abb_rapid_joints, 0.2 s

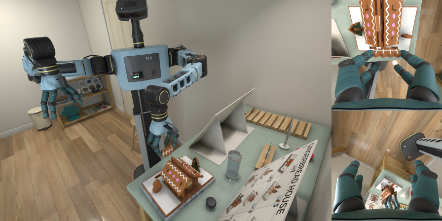R joints 109 82 -85 115 103 -110 -114, 383 -361 362, 0 0 -100, -86 50 0, 112, tips 19 -66 131, 19 66 131, -19 66 131, -19 -66 131. L joints 88 3 -96 60 -90 84 -11, 544 -8 187, 2 2 -100, 38 -93 -2, 52, tips 19 34 131, 19 -34 131, -19 -25 130, -19 25 130. Torso joints 813. Base. Camera 1040 -96 606, -87 19 -45, 25 96 -8
T_ROB_R: MoveAbsJ [109.0,81.7,-85.5,115.3,102.8,-109.8,-113.9], vmax, fine, tool0;
T_ROB_R: g_MoveTo 111.7;
T_ROB_R: Set_thumb [18.6,-65.9,131.1];
T_ROB_R: Set_index [18.6,65.8,131.2];
T_ROB_R: Set_middle [-18.6,65.7,131.2];
T_ROB_R: Set_ring [-18.6,-65.7,131.2];
T_ROB_L: MoveAbsJ [88.2,3.4,-95.9,59.6,-90.3,84.4,-11.4], vmax, fine, tool0;
T_ROB_L: g_MoveTo 51.5;
T_ROB_L: Set_thumb [18.6,33.8,131.1];
T_ROB_L: Set_index [18.6,-33.9,130.6];
T_ROB_L: Set_middle [-18.6,-25.4,129.8];
T_ROB_L: Set_ring [-18.6,25.2,129.9];
Set_torso [813.4];
Set_base [0.0,0.0,0.0];

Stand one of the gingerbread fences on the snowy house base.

T_ROB_R: MoveAbsJ [109.0,81.6,-85.5,115.3,102.9,-109.8,-113.8], vmax, fine, tool0;
T_ROB_R: Set_thumb [18.6,-65.8,131.2];
T_ROB_R: Set_index [18.6,65.7,131.2];
T_ROB_L: MoveAbsJ [82.8,-3.1,-98.5,55.2,-93.0,79.4,-8.6], vmax, fine, tool0;
T_ROB_L: g_MoveTo 37.0;
T_ROB_L: Set_thumb [18.6,28.2,130.3];
T_ROB_L: Set_index [18.6,-25.9,129.6];
T_ROB_L: Set_middle [-18.6,-25.6,129.6];
T_ROB_L: Set_ring [-18.6,25.3,129.8];
Set_base [-0.1,0.0,0.0];
